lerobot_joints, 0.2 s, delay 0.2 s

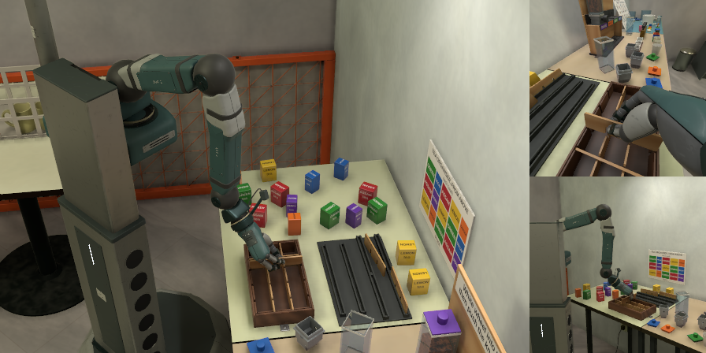R joints 85 63 122 -46 63, 139 -475 86, 56 -27 -78, -65 -73 -21, 0, tips 15 39 124, 20 53 125, 4 54 125. Torso joints 777. Base. Camera -827 -1345 1356, 58 55 -60, 68 -73 -2
{"j1.pos": 85.0, "j2.pos": 63.1, "j3.pos": 121.7, "j4.pos": -46.1, "j5.pos": 62.9, "grip.pos": 0, "thumb_x.pos": 15.2, "thumb_y.pos": 39.4, "thumb_z.pos": 124.1, "index_x.pos": 20.3, "index_y.pos": 53.3, "index_z.pos": 125.5, "middle_x.pos": 4.2, "middle_y.pos": 53.5, "middle_z.pos": 125.5, "t1.pos": 776.9, "forward.pos": 0.0, "left.pos": 0.0, "turn_left.pos": 0.0}

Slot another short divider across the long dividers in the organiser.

{"j1.pos": 84.9, "j2.pos": 63.9, "j3.pos": 121.1, "j4.pos": -46.3, "j5.pos": 63.0, "grip.pos": 0, "thumb_x.pos": 16.3, "thumb_y.pos": 51.4, "thumb_z.pos": 119.7, "index_x.pos": 19.9, "index_y.pos": 43.7, "index_z.pos": 121.7, "middle_x.pos": 4.4, "middle_y.pos": 49.3, "middle_z.pos": 123.3, "t1.pos": 776.9, "forward.pos": 0.0, "left.pos": 0.0, "turn_left.pos": 0.0}
